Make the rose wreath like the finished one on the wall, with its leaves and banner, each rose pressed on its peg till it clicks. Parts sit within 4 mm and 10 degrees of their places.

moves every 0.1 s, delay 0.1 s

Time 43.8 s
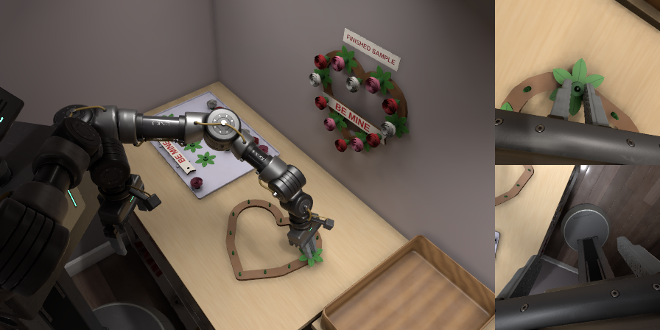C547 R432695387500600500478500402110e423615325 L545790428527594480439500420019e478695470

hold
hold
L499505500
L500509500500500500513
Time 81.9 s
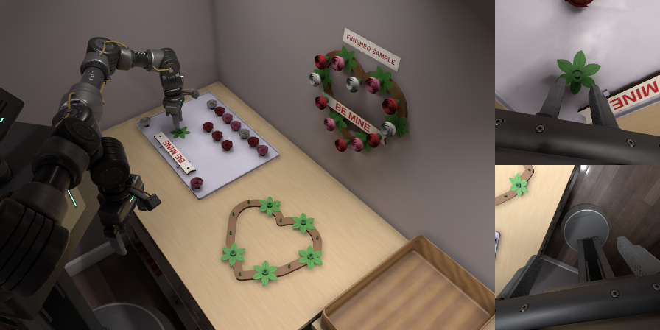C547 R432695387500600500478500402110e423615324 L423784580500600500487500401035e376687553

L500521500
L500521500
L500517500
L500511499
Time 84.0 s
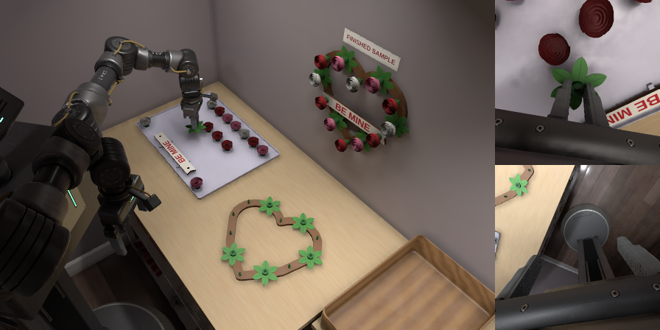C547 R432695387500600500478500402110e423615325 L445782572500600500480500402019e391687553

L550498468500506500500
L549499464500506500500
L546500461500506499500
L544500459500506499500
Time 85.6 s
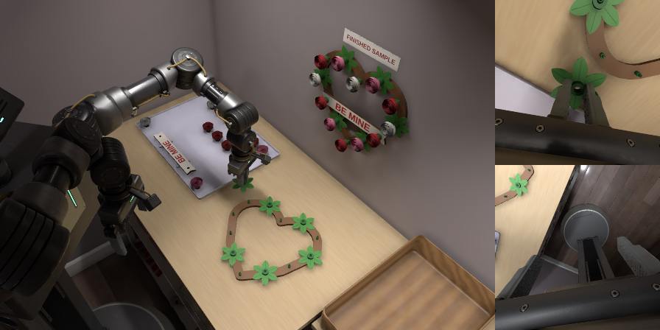C547 R432695387500600500478500402110e423615325 L490781494500600500445500416019e448684529

L483505448499507500500
L482508456499506500500
L486510470499504500500
L491512482500502500500
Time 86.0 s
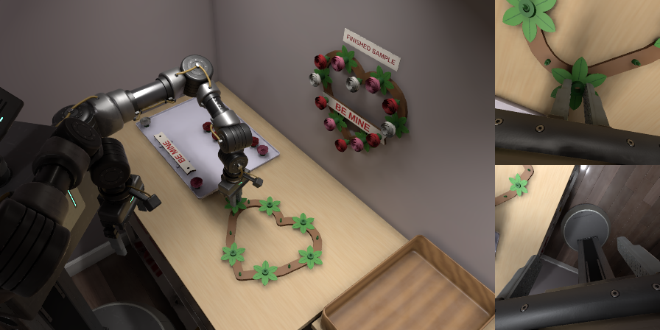C547 R432695387500600500478500402110e423615325 L483784474500600500438500421019e456685521

L496508493
L499503498
hold
hold
L500503500
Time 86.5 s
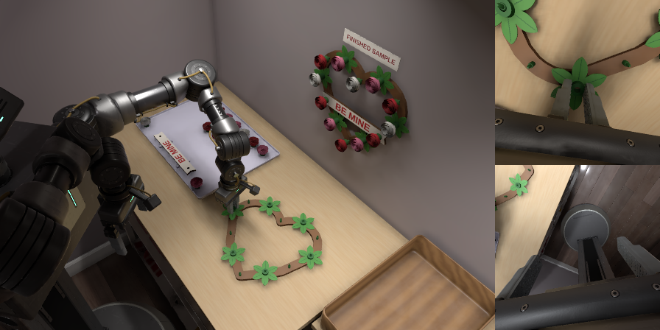C547 R432695387500600500478500402110e423615325 L482786471500600500437500422019e458688518

L501506500
L500509500
L500509500
L500508500
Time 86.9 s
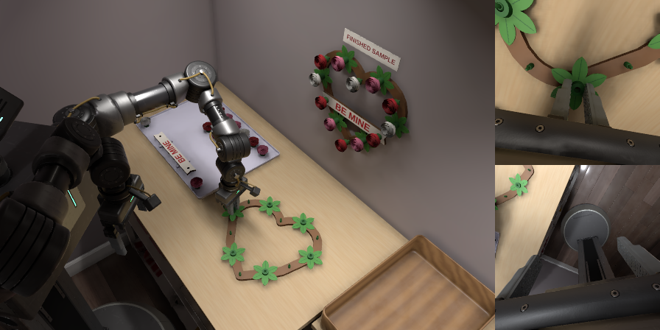C547 R432695387500600500478500402110e423615325 L482788471500600500437500422019e458689518

L500506500
L500504500
hold
hold
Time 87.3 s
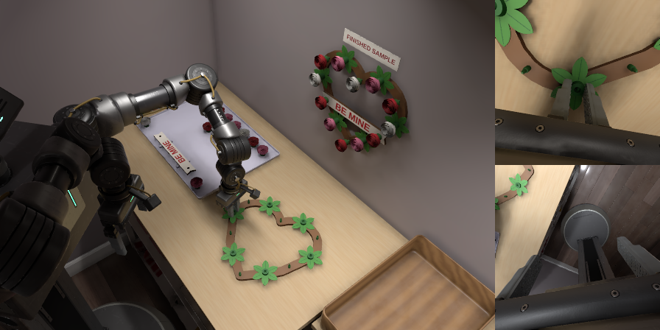C547 R432695387500600500478500402110e423615325 L482791471500600500437500422019e458690517

hold
L499504500
L499508500500500500513
L500507500
hold
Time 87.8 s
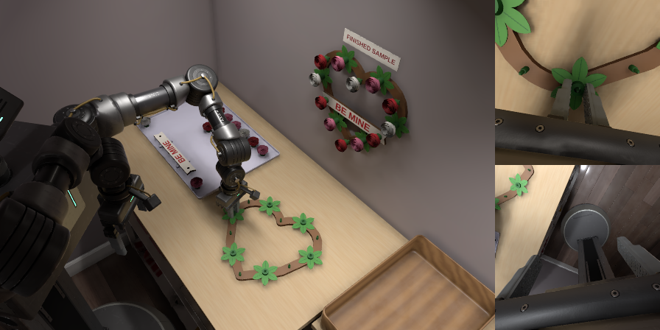C547 R432695387500600500478500402110e423615325 L482793471500600500437500422020e458691517

hold
L499498499
L499490500e501491500
L499480503
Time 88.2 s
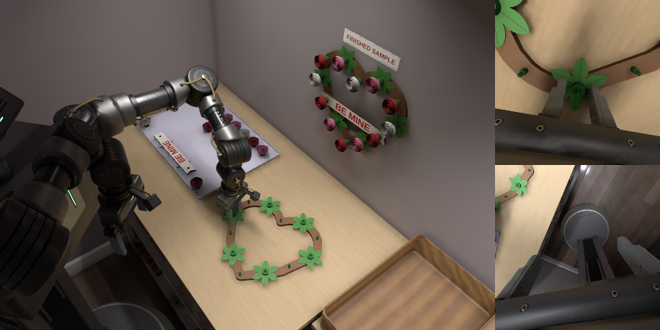C547 R432695387500600500478500402110e423615325 L482793471500600500437500422032e459692517

L495472513497501497500
L488471525495502494519
L481475537494503492500
L477482544493504492500
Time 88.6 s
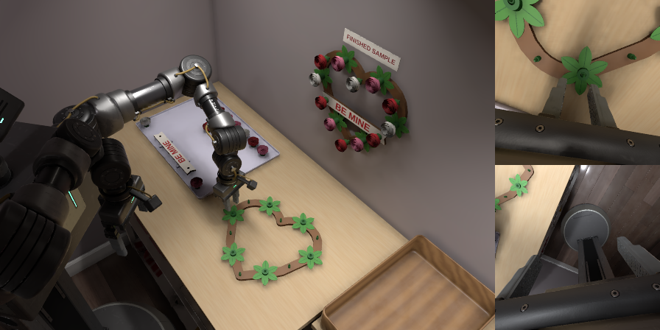C547 R432695387500600500478500402110e423615324 L480784476504600497436500423035e451686526

L475487546493504493500
L473489546494503494500
L472490545496503495500
L471490545497503496500
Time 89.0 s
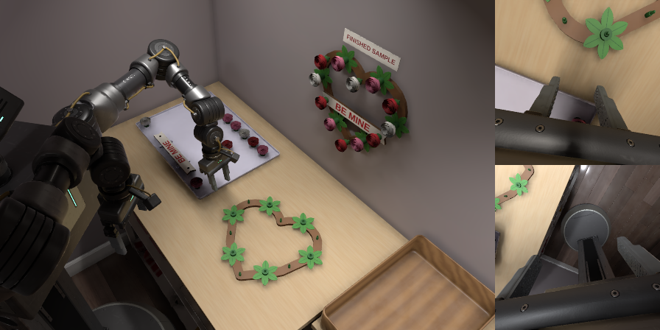C547 R432695387500600500478500402110e423615324 L470778494514598487433500426051e423685545

L469489545497504497500
L467489545498504498500e432503511
L466488544499503499500e438504506
L465488543500503500500e446503502
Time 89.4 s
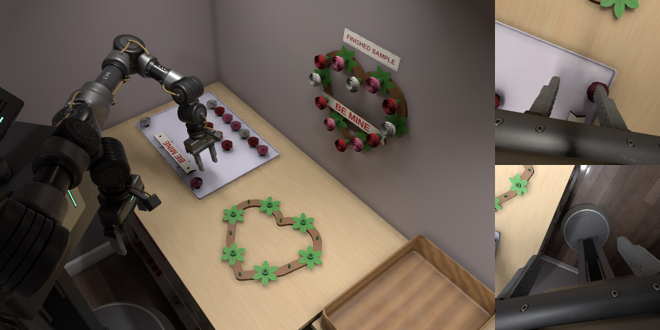C547 R432695387500600500478500402110e423615324 L458773513518597482429500430051e395685553

L464488542501503501500e452500499
L462488542502503502500
Re500500501 L461487540503503503500e465484496
L460487540505504504500e472470495
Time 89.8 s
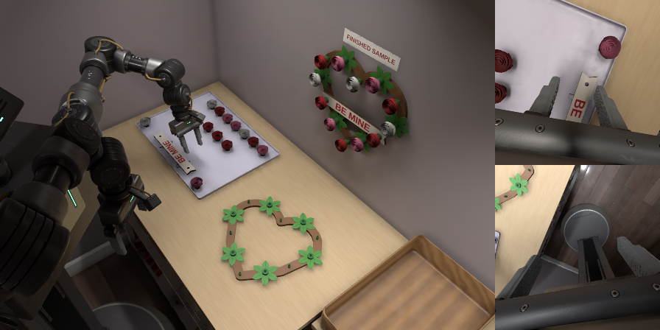C547 R432695387500600500478500402110e423615324 L443768530516597482426500433051e374685553

L460486540506504505500e475468495
L460486538507503506500e479469494
L458486538508503507500e481471493
L458486536509503507500e485465491
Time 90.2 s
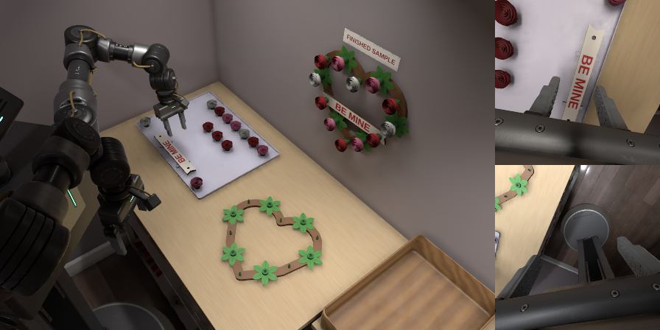C547 R432695387500600500478500402110e423615325 L427762547510599488423500437051e363674551

L464487530508503506500e490471492
L474490521506502505500
L486495511
hold
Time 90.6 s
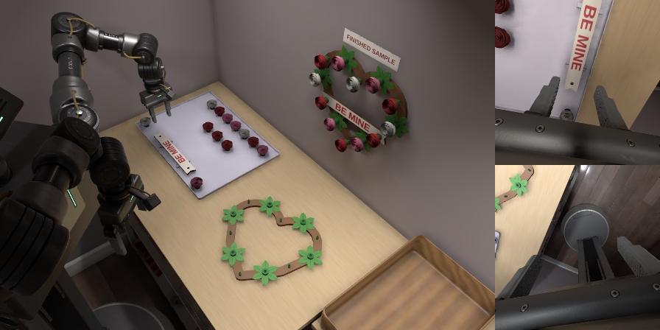C547 R432695387500600500478500402110e423615325 L412757559501600499420500440051e358663548

hold
hold
hold
L507502490501500500500
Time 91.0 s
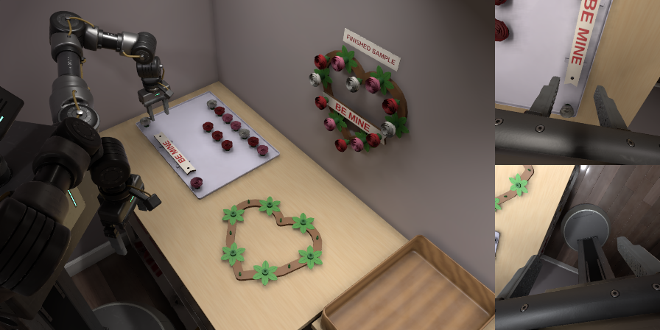C547 R432695387500600500478500402110e423615325 L411757560500600499420500440051e357662547

L515506481
L520516476500501500500
L519527478
L515536482
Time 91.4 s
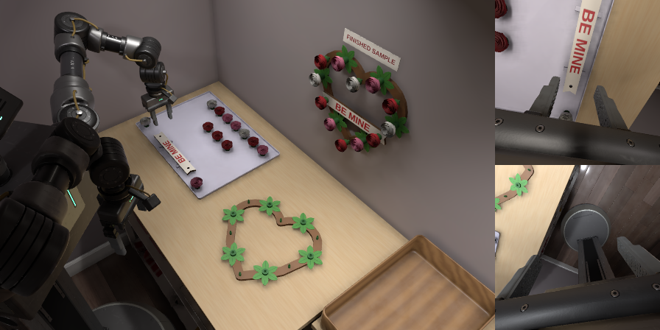C547 R432695387500600500478500402110e423615325 L416760554500600500420500440051e361664549

L510540487
L506542492
L503542495e519518505
L502540498e518518504
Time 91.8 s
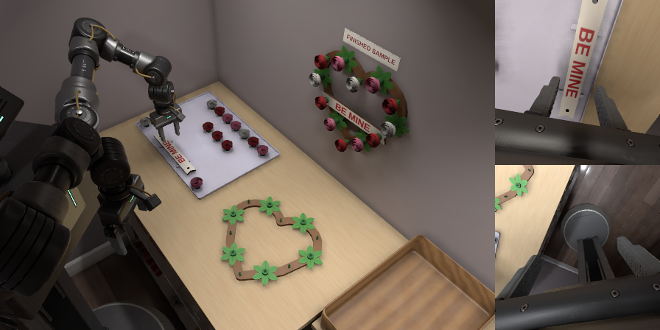C547 R432695387500600500478500402110e423615325 L420776549500600500420500440051e371671552

L501536499
L500528500
L500518500
L499508500
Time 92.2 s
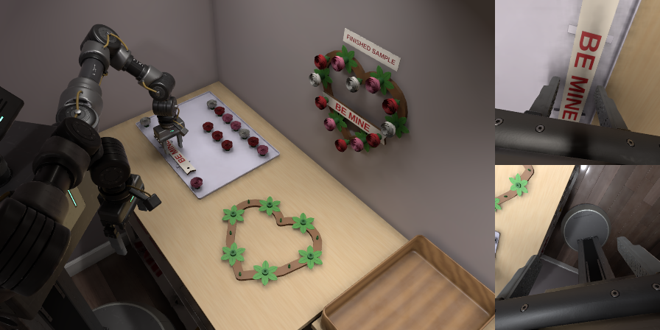C547 R432695387500600500478500402110e423615325 L421791548500600500420500440051e379677553

hold
hold
L500500499500500500460
L500501499500500500460
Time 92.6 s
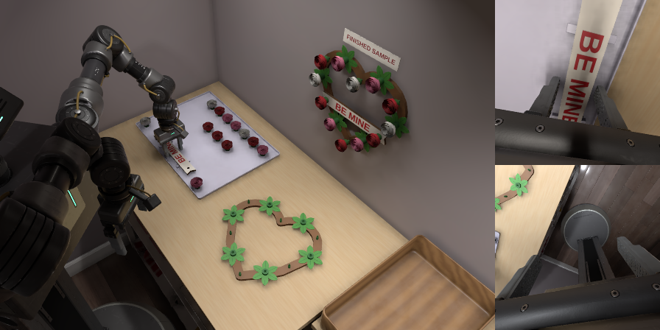C547 R432695387500600500478500402110e423615325 L421793548500600500420500440051e380677553

L500501500500500500460
L500500500
L500499500500500500462
hold
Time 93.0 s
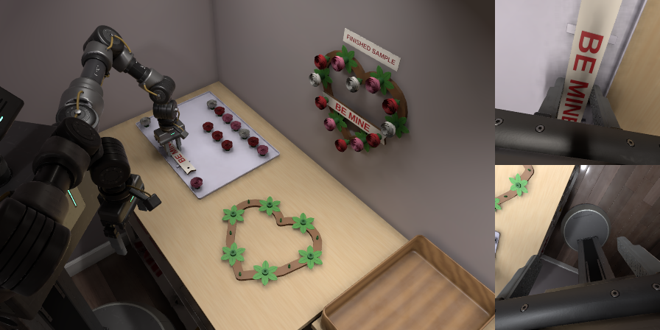C547 R432695387500600500478500402110e423615325 L421793548500600500420500440037e380677553

hold
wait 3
L500485500
L503471499500501500500
L515466498500505500500
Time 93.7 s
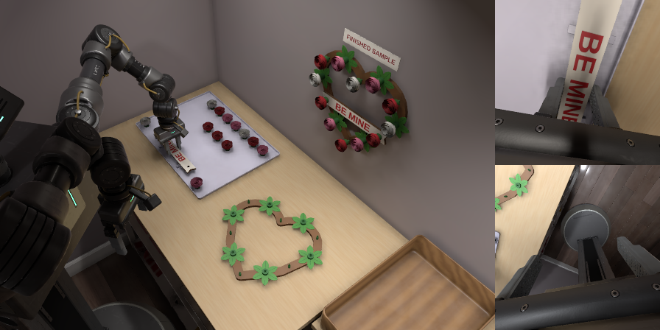C547 R432695387500600500478500402110e423615325 L421790548500600500420500440037e379677553

L531471495500509500500e510499501
L546481491500514500500e531509501
L554492488500518501500e544514501
L556498484500521501500
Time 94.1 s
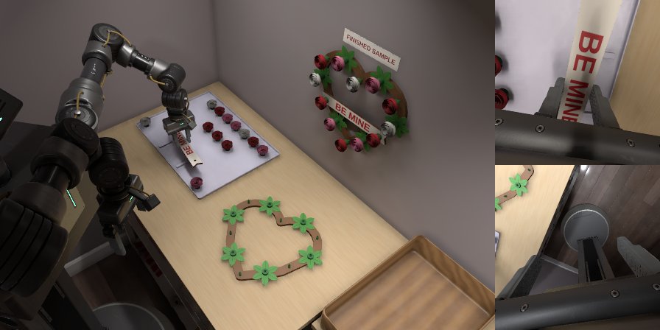C547 R432695387500600500478500402110e423615325 L434780546500600500412500453037e382676553

L557499480500522500500
L552500476501523500500
L551500473501524499500
L549499469500525499500
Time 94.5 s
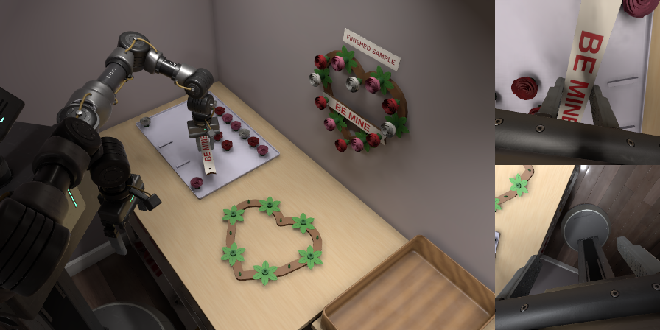C547 R432695387500600500478500402110e423615325 L457779537499600500401499483037e403682552

L547500466500526500500
L544500464500526500500
L541500463500526500500e545508480
L537499461500527499500
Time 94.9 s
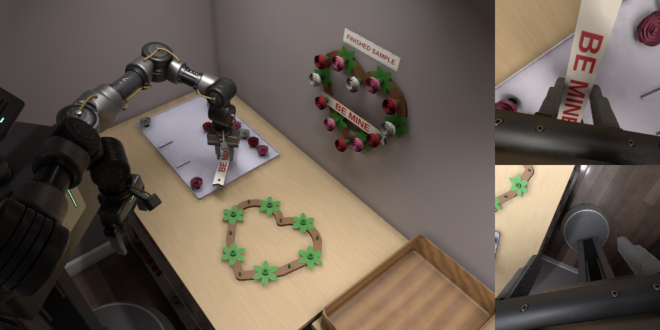C547 R432695387500600500478500402110e423615325 L476780523500600500402500520037e422688546

L533499460500527499500
L530500459500527500500
L528500458500526500500e537503474
L524499458500526500500e536497473
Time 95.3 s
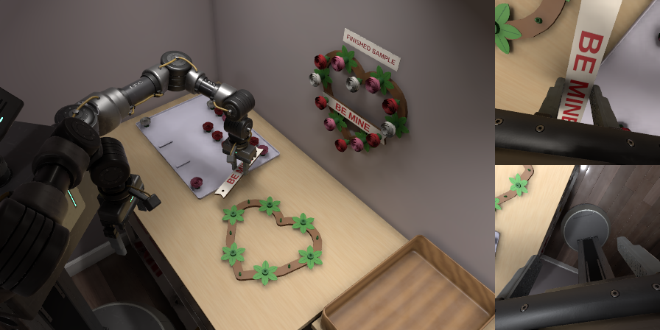C547 R432695387500600500478500402110e423615325 L489779507500600500417500555037e438691536

L522499458500527499500e532493474
L519499458500527499500e532493472
L517499457500527500500e529496471
L515499457500526500500e526498471
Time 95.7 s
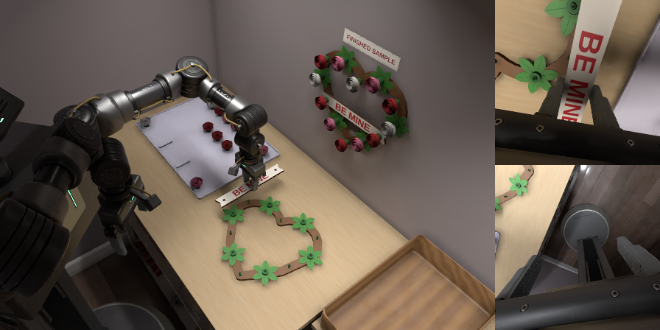C547 R432695387500600500478500402110e423615325 L498779490500600500443500582037e452689525

L513500457500527500500
L510500458500526500500
L509500457500527500500
L507500457500526500500
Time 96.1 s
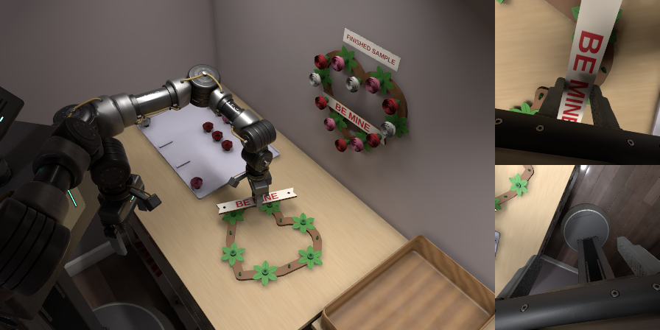C547 R432695387500600500478500402110e423615325 L503779472500600500478500598037e462688513

L505499457499527500500
L503500458499527500500
L502500458500527500500
L500502458500527500500
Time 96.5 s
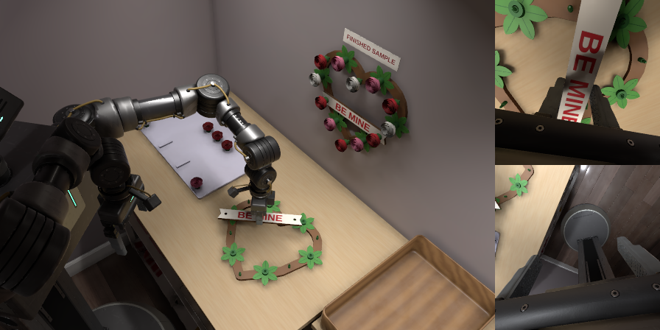C547 R432695387500600500478500402110e423615325 L504780455500600500516500599037e469689501

L499503459500526500500e512497469
L497506463500524500500
L497509469500520500500
L498513481499513500500
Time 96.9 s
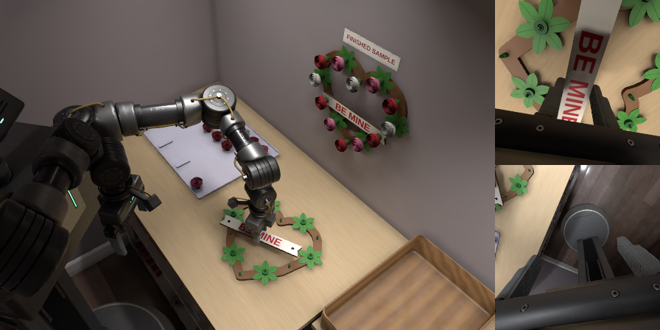C547 R432695387500600500478500402110e423615325 L504781439500600500549500587037e475688487

L499516493
L499511500
hold
L500500500
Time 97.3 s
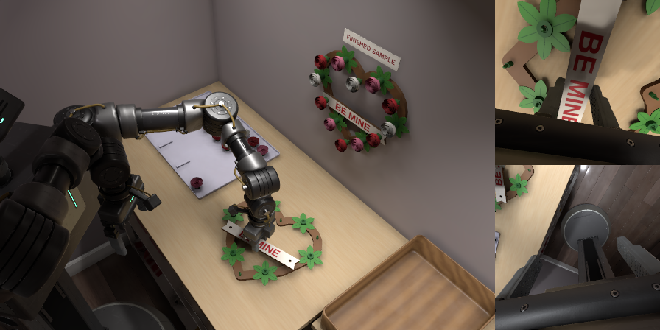C547 R432695387500600500478500402110e423615324 L503786436500600500556501583037e476692483

hold
hold
L499501500
L499503500
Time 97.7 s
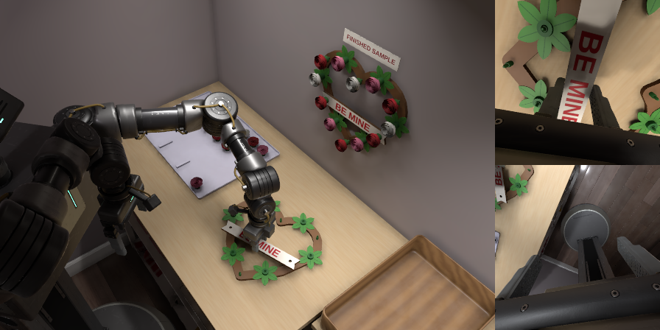C547 R432695387500600500478500402110e423615324 L503786436500600500556501583037e476692483

L499505500
L499506500
L500506500
L500506500
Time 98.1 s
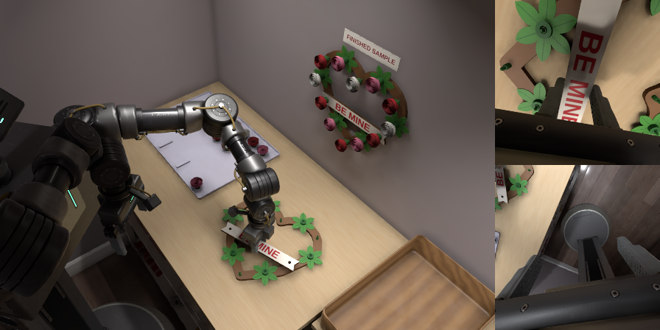C547 R432695387500600500478500402110e423615324 L503789436500600500556501583037e475693483

L500506500
L500506500
L500505500
L500506500
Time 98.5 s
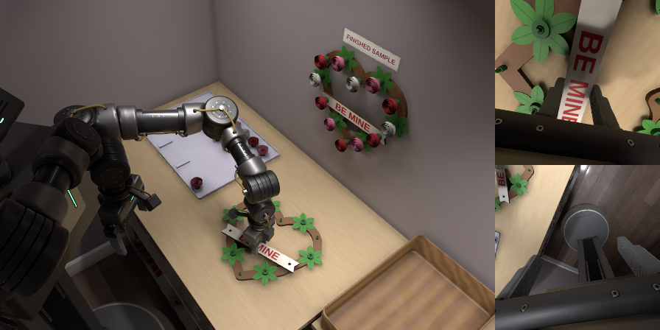C547 R432695387500600500478500402110e423615324 L503791436500600500556501583037e475694482

L500506500
L500506500
L500505500
hold
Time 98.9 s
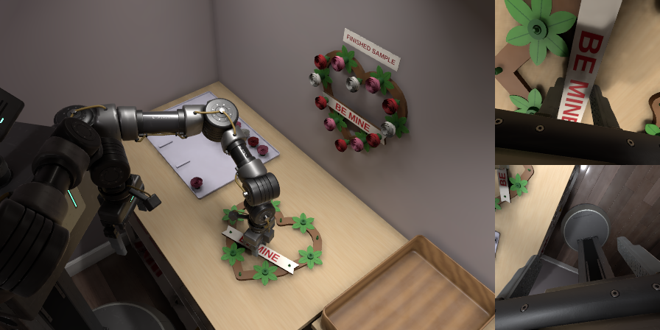C547 R432695387500600500478500402110e423615324 L503794436500600500556501583037e475696482

L500500500
hold
hold
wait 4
L500499500500500500512
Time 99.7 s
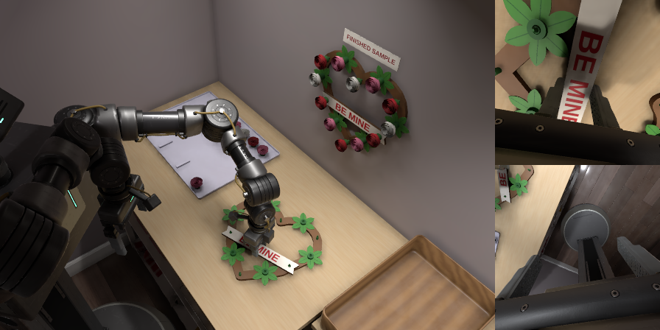C547 R432695387500600500478500402110e423615325 L503794436500600500556501583037e475696482

hold
hold
L500500500
L500498500
L500486503501498500500
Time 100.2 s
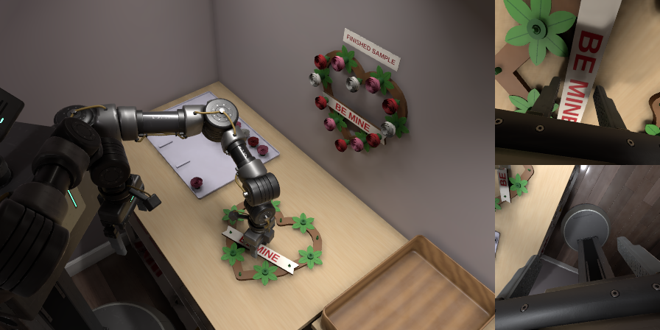C547 R432695387500600500478500402110e423615324 L503794436500600500556501583049e475696482

L499473508501494500500
L497469523501483501500
L494474539501472503507e491483533
L493483549501465504500e487480537
